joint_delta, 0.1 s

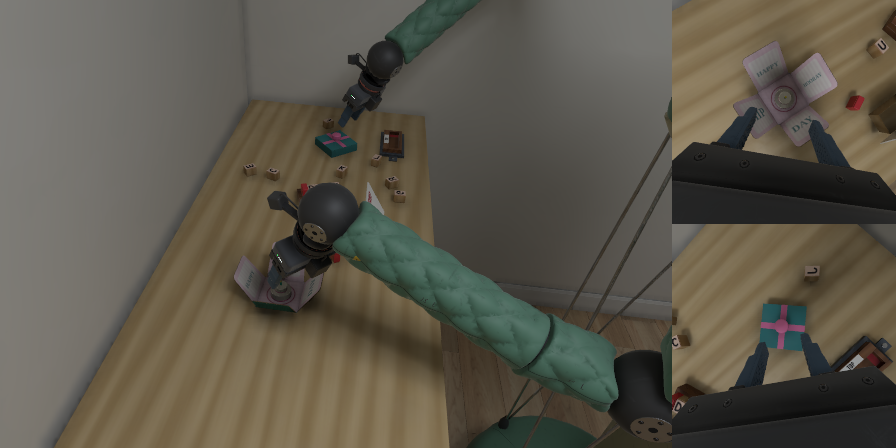R joints 62 75 -100 103 40 -49 -93, 662 -618 103, 37 -24 -90, -54 -84 0, 46. L joints 8 -4 -17 102 11 -88 152, 712 -14 99, 29 -31 -90, -73 -69 0, 74. Torso joints 945. Base. Camera 607 607 717, 4 -78 -63, -99 -10 5

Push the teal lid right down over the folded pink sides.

R500500500499501500499500 L449517528556556570468500 B500500500
